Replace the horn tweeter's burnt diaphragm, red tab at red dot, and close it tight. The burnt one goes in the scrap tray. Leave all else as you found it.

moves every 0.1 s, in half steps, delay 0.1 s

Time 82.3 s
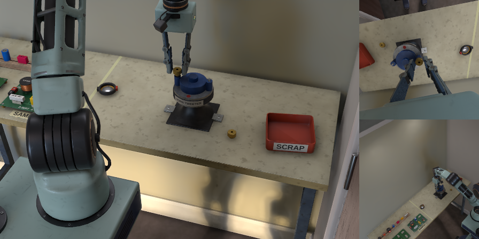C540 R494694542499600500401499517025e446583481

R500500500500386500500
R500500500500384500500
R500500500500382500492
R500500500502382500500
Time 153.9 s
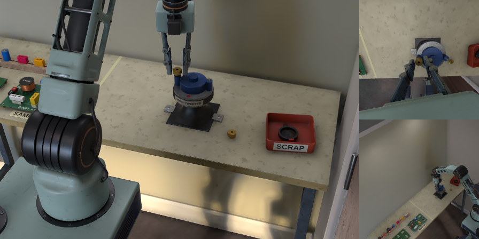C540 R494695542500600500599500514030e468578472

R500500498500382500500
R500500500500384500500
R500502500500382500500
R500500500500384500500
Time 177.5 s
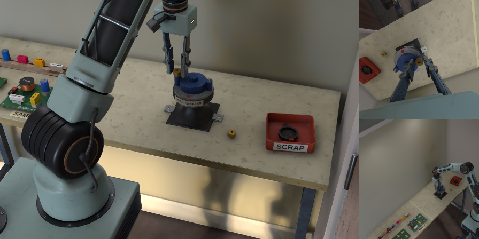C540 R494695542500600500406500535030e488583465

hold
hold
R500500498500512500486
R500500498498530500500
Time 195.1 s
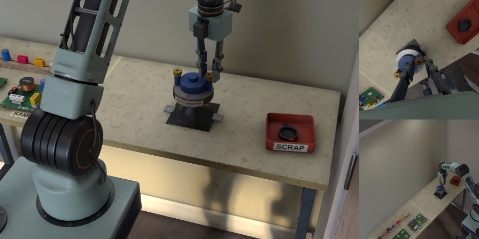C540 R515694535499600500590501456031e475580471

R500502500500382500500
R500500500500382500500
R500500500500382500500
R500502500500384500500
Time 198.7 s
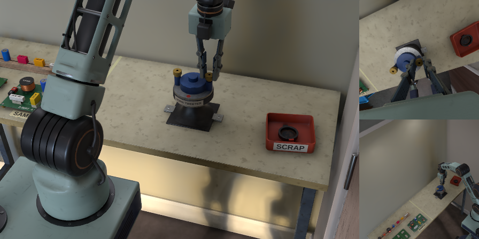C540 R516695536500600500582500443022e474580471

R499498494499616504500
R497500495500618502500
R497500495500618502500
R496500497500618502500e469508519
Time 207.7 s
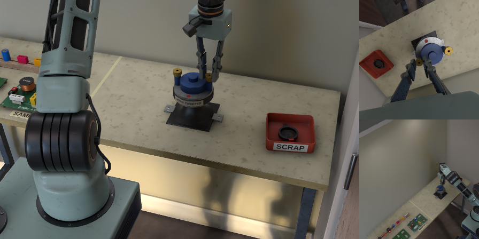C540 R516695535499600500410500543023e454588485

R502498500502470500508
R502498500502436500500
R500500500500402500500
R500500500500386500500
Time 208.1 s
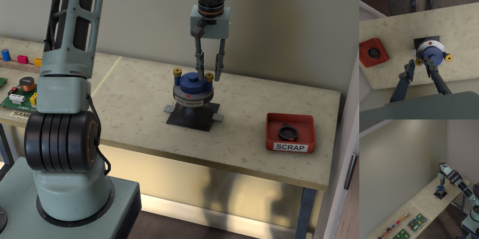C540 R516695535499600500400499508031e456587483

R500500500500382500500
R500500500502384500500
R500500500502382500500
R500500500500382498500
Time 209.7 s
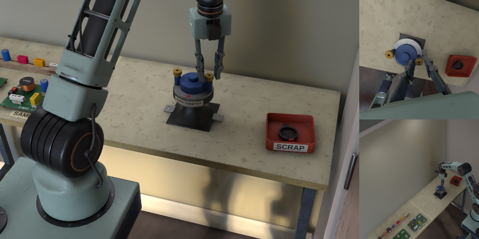C540 R515695535500600500591500542031e482580467

R500500500500382500500
R500500500500382500500
R500500500500382500500
R500500500500384500500
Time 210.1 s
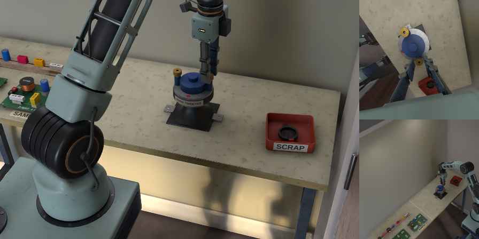C540 R515695535500600500536500593031e486581465

R500502500500382500500
R500502500500382500500
R500500500500384500500
R500500500500384500500
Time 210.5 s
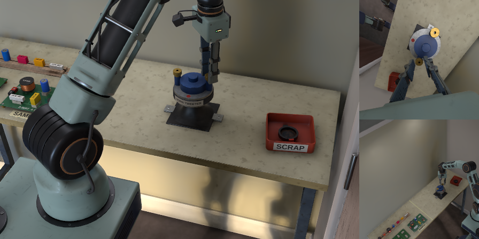C540 R515695535500600500441500580031e494584461

R500500500500392500500
R500500500500432500500
hold
R498500500
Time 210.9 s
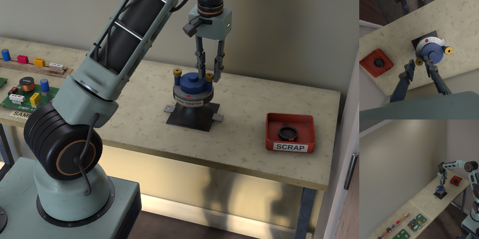C540 R515695535500600500408500540031e498585459

hold
hold
R500500500500500502500
R500500500500506502485
R500500500500516500500
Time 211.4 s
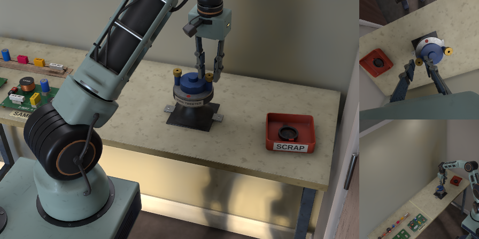C540 R515695535499600500409499541031e498585459

R500500500500544500500
R500500500500584500500
R500500500500608500500
R500500500500616500500
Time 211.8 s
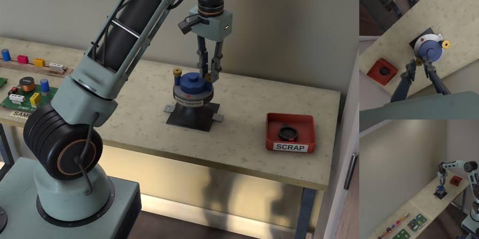C540 R515695535499600500435499576023e494584460

R500500500500618500490
R500500500500618500500
R500500500498616500500
R500500498498618500500
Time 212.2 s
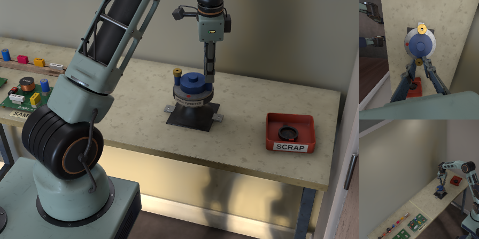C540 R515695535499600500519500598023e488581464

R500500498498618500500
R500500498498618502500
R500500498498618502500
R500500498498618502500
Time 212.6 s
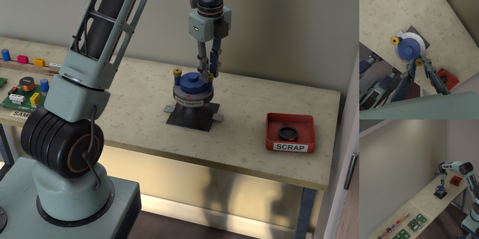C540 R515695536500600501588500548023e481580467

R500500498500618502500
R500500498500618502500
R500500498500616502500
R500500498500616502500
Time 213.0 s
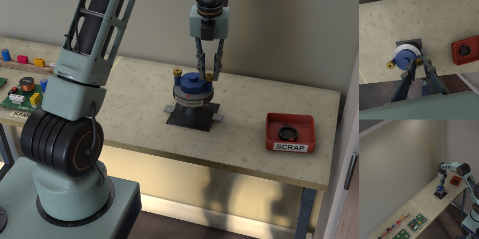C540 R515695536500600500596500472023e477580470

R500500498500616502500
R500500498500616502500
R498500498502618502500
R498500498502618502500
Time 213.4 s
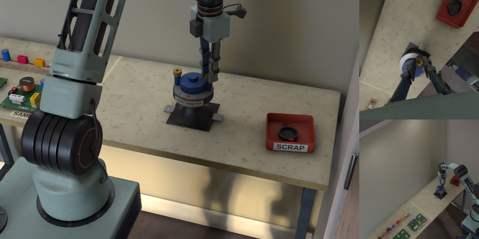C540 R516695535500600500529500404023e469581475

R498500498502616502500
R498500500500618502500
R498500500500618500500
R498500500500618500500
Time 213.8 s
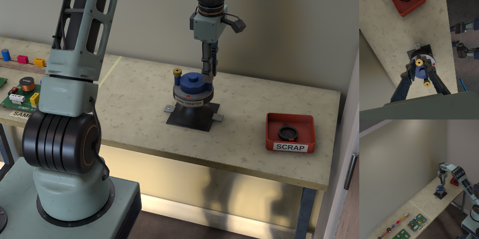C540 R516695535499600500455499411023e465583477

R500500500500618500500
R500500500500618500500
R500500500500616500500
R500500500500618502500
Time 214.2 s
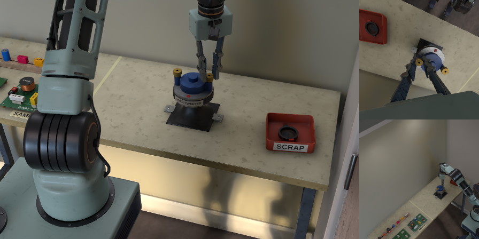C540 R516695535500600500401500490023e457586482

R500498500500592502500
R500498500500546502500
hold
hold
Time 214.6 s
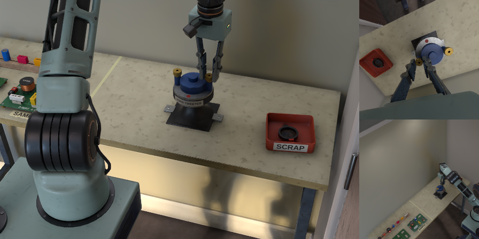C540 R516695535500600500409500542023e454588484

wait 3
R502496500
hold
hold
R502496500500488500510
R502496500500472500507
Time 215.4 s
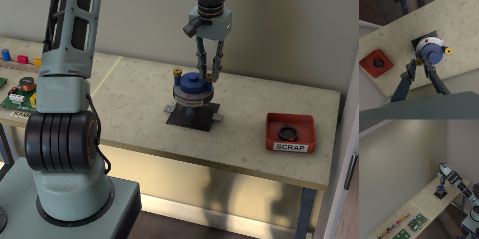C540 R516695535500600500408500539026e455587484

R500498500500436502500
R500502500500400502500
R500502500502386500500
R498500500502382500500
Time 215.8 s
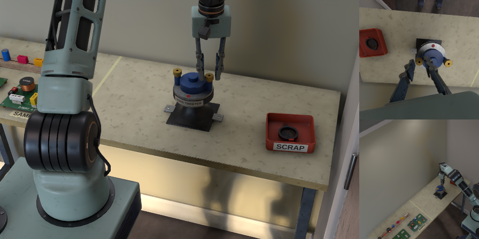C540 R516695535499600500403499475030e460585481

R498500498500382500500
R500500500500384500500
R500500500500382500500
R500500500502384500500
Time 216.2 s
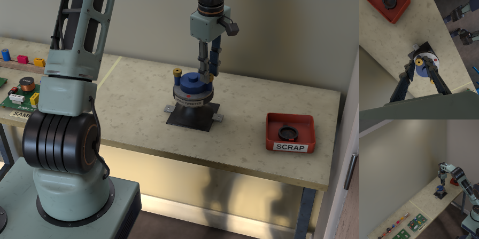C540 R516695535499600500458499409030e466582477

R500500500502382500500
R500500500500382500500
R500500500500384500500
R500500500500382500500
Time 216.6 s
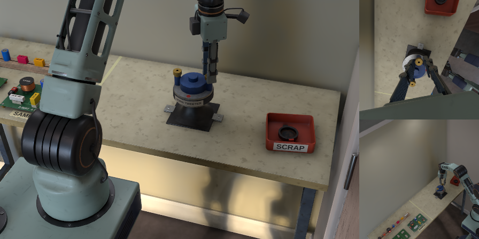C540 R515695535499600500544500410030e472581473

R500500498500384500500
R500500500502384500500
R500500500502384500500
R500500500500380500500
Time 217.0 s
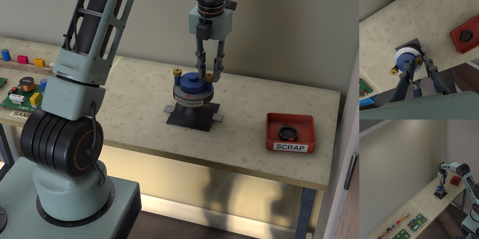C540 R516695535499600500597501477030e478580469

R500500500500384500500
R500500500500382500500
R500500500500382500500
R500500500500384500500
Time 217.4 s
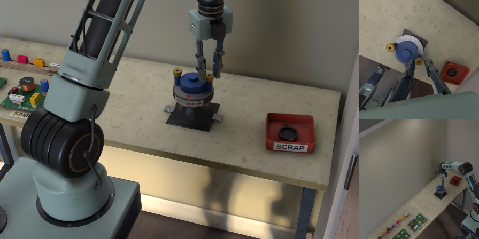C540 R515695535499600500585501552030e482581467

R500500500502384500500
R500500500502382500500
R500500500500382500500
R500502500500384500500
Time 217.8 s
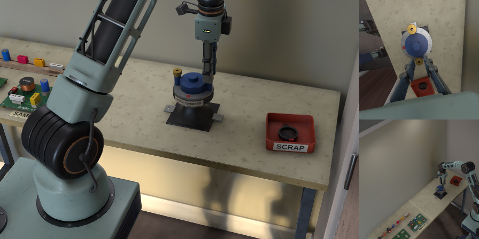C540 R515695535499600500514500599030e489582463

R500502500500384500500
R500500500500384500500
R500500500500382500500
R500500500502392500500
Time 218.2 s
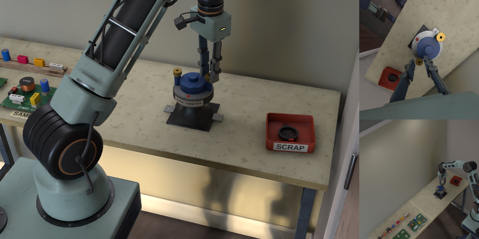C540 R515695535499600499425500566030e496585460

R500500500502432500500
R500500500500474500500
hold
hold
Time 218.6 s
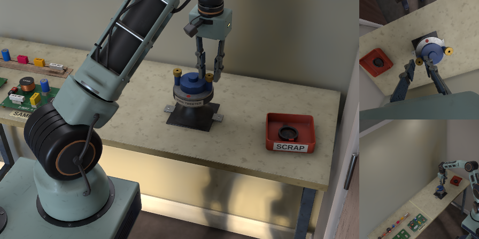C540 R515695535499600500408499540030e499586458

hold
hold
R500502500
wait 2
R498500500
hold
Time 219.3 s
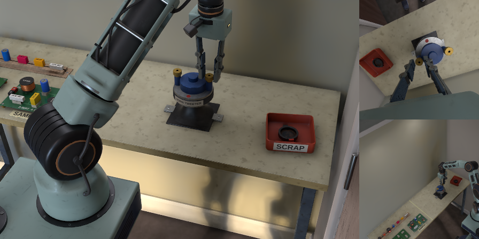C540 R515695535499600500408499540030e499586458

R500500500
R500500500500506500484
R500500500500516500500
R500500500500544500500
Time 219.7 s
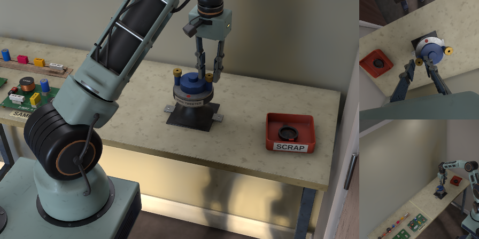C540 R515695535499600500411499545024e498585459

R500500500500582500500
R500500500500606500500
R500500500500612500500
R500500500500614500500
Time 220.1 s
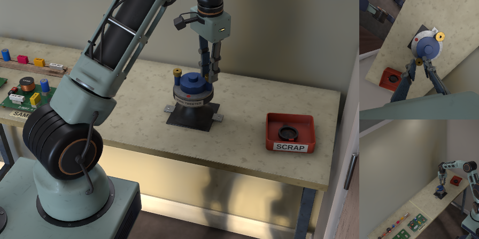C540 R515695535499600500453500588023e495584460

R500500500500612500500
R500500500500612500500
R500500500500614500500
R500500498500614500500
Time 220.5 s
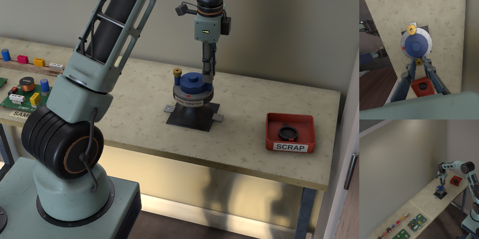C540 R515695535500600500545500589023e487581465

R500500498500614500500
R500500498500614502500
R500500498500612502500
R500500498500614502500
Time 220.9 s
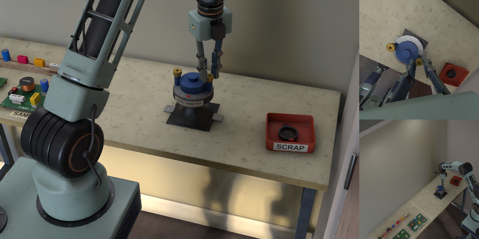C540 R515695535500600501597500524023e481580468

R500500498498612502500
R500500498498616502500
R500500498500614502500
R500500498500612502500
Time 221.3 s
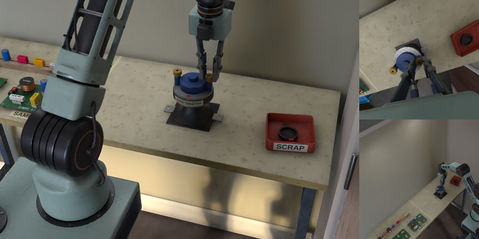C540 R516695535500600500582500443023e475580471

R500500498500612502500
R498500498500612502500
R498500500500614502500e469506519
R498500500500614502500
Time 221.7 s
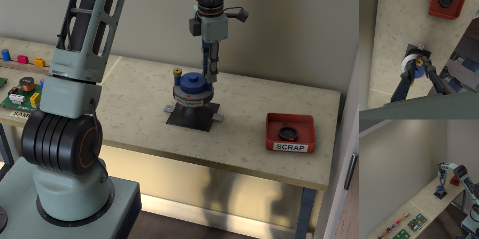C540 R516695535499600500511500401023e469582475

R498500500500614500500
R500500500500612500500
R500500500500614500500
R500500500500596500500
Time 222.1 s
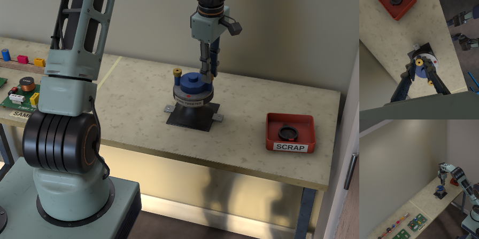C540 R516695535499600500432500427023e463583479

R500498500500566500500
R500498500500548500500
R500498500500542500500
R500498500500542502500
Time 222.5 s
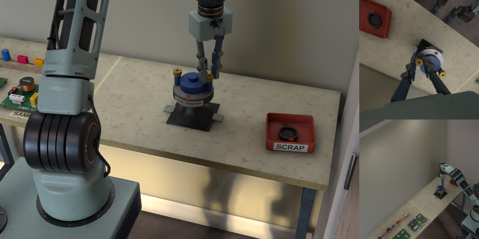C540 R516695535500600500408500460023e460585481

R500498500500542502500
R500498500500532502500
R500498500500518502500
hold
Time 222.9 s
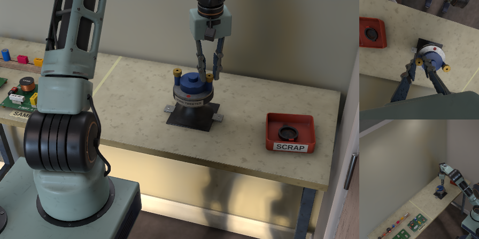C540 R516695535500600500402500480023e459585482

R500498500500504500500
hold
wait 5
R500498500500502500510
R500498500500502500509
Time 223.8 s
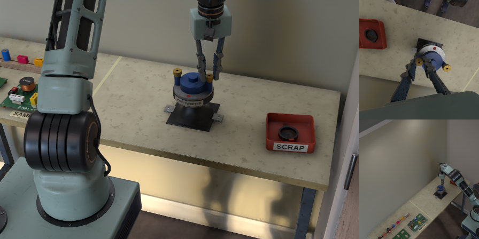C540 R516695535499600500402499481023e459585482

hold
hold
hold
R500500500
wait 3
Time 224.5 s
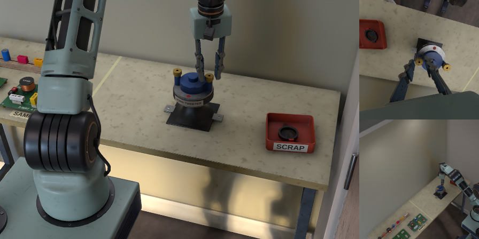C540 R516695535499600500402500482032e458585482

hold
R500502500
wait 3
R500480500
R498462500500496500500
